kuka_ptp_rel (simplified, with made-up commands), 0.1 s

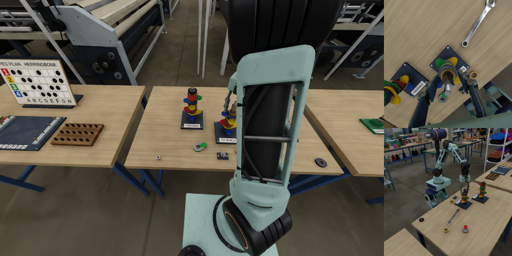R joints -30 23 -44 104 18 61 9, 484 -44 1027, -1 0 -100, -50 -86 0, 58. Torso joints 357. Base. Camera -4 139 1487, 62 3 -78, 5 -100 0

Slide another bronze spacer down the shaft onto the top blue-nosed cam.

PTP_REL {A1 -2.56, A2 -1.72, A3 -0.86, A4 1.84, A5 -1.02, A6 -0.46, A7 4.40}
